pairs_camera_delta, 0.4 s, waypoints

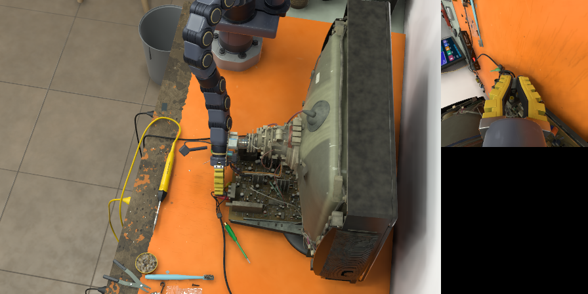R -3 109 1934, -1 99 16, 7 -16 98, 3. Camera 1752, 2 -52 -86

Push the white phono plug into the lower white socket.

position x=+10 y=+1 z=+0 grip=-3
